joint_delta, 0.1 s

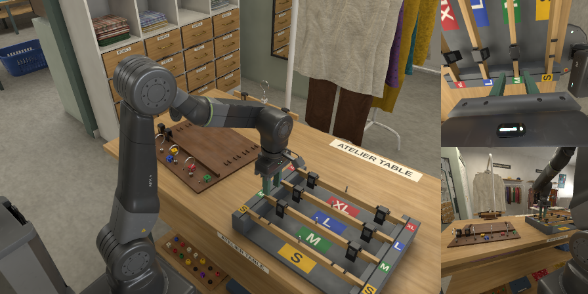R joints 13 25 89 0 66 -99, 477 -167 118, 0 0 -100, -100 7 0, 38. Torso joints 343. Base. Camera -178 -564 834, 59 54 -59, 65 -76 -5

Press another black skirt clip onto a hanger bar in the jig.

R430486514501500572500 B500500500
